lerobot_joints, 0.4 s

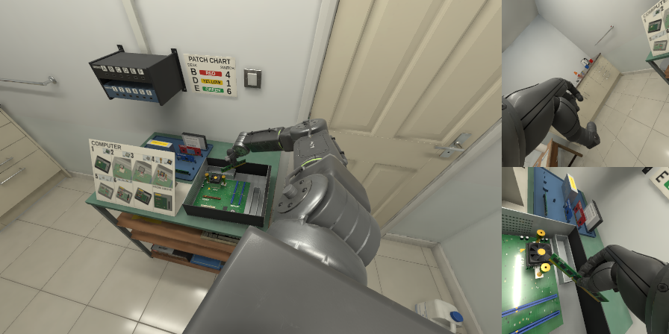R joints 34 72 -63 68 61 -30 39, 481 -581 140, -5 2 -100, 89 -46 -5, 0, tips 13 35 104, 19 45 105, 6 44 106, -9 36 47, -18 35 42. L joints 13 53 -8 126 29 -64 27, 530 300 378, 41 8 -91, -90 15 -40, 28, tips 13 -11 91, 13 -67 92, 5 -36 62, -8 -34 55, -18 -33 50. Torso joints 922. Base. Head -60 46. Camera 93 -71 773, 35 -60 -72, -87 -50 0
{"right_j1.pos": 34.5, "right_j2.pos": 71.9, "right_j3.pos": -62.7, "right_j4.pos": 68.2, "right_j5.pos": 60.8, "right_j6.pos": -29.6, "right_j7.pos": 38.5, "right_grip.pos": 0, "right_thumb_x.pos": 12.7, "right_thumb_y.pos": 34.5, "right_thumb_z.pos": 104.5, "right_index_x.pos": 19.1, "right_index_y.pos": 44.7, "right_index_z.pos": 104.9, "right_middle_x.pos": 5.6, "right_middle_y.pos": 44.0, "right_middle_z.pos": 105.7, "right_ring_x.pos": -8.8, "right_ring_y.pos": 36.0, "right_ring_z.pos": 46.8, "right_little_x.pos": -18.5, "right_little_y.pos": 34.7, "right_little_z.pos": 42.4, "left_j1.pos": 12.8, "left_j2.pos": 53.4, "left_j3.pos": -8.0, "left_j4.pos": 126.5, "left_j5.pos": 29.2, "left_j6.pos": -64.4, "left_j7.pos": 26.6, "left_grip.pos": 35, "left_thumb_x.pos": 13.3, "left_thumb_y.pos": -11.1, "left_thumb_z.pos": 91.0, "left_index_x.pos": 12.9, "left_index_y.pos": -67.2, "left_index_z.pos": 91.8, "left_middle_x.pos": 5.4, "left_middle_y.pos": -36.2, "left_middle_z.pos": 62.4, "left_ring_x.pos": -8.3, "left_ring_y.pos": -34.1, "left_ring_z.pos": 55.2, "left_little_x.pos": -18.0, "left_little_y.pos": -32.5, "left_little_z.pos": 50.3, "t1.pos": 921.5, "forward.pos": 0.0, "left.pos": 0.0, "turn_left.pos": 0.0, "pan.pos": -60.2, "tilt.pos": 45.8}

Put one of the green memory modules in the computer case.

{"right_j1.pos": 30.8, "right_j2.pos": 71.3, "right_j3.pos": -61.1, "right_j4.pos": 63.3, "right_j5.pos": 94.7, "right_j6.pos": -25.3, "right_j7.pos": -9.9, "right_grip.pos": 0, "right_thumb_x.pos": 13.9, "right_thumb_y.pos": 49.3, "right_thumb_z.pos": 98.8, "right_index_x.pos": 17.8, "right_index_y.pos": 37.7, "right_index_z.pos": 102.0, "right_middle_x.pos": 4.3, "right_middle_y.pos": 35.3, "right_middle_z.pos": 100.9, "right_ring_x.pos": -9.0, "right_ring_y.pos": 36.2, "right_ring_z.pos": 46.8, "right_little_x.pos": -18.2, "right_little_y.pos": 34.7, "right_little_z.pos": 42.4, "left_j1.pos": 12.8, "left_j2.pos": 53.4, "left_j3.pos": -8.0, "left_j4.pos": 126.5, "left_j5.pos": 29.2, "left_j6.pos": -64.4, "left_j7.pos": 26.6, "left_grip.pos": 35, "left_thumb_x.pos": 12.5, "left_thumb_y.pos": -10.5, "left_thumb_z.pos": 91.1, "left_index_x.pos": 12.7, "left_index_y.pos": -67.3, "left_index_z.pos": 91.8, "left_middle_x.pos": 5.4, "left_middle_y.pos": -36.2, "left_middle_z.pos": 62.5, "left_ring_x.pos": -8.3, "left_ring_y.pos": -34.1, "left_ring_z.pos": 55.2, "left_little_x.pos": -17.8, "left_little_y.pos": -32.5, "left_little_z.pos": 50.4, "t1.pos": 921.5, "forward.pos": 0.1, "left.pos": 0.0, "turn_left.pos": 0.0, "pan.pos": -60.1, "tilt.pos": 45.8}
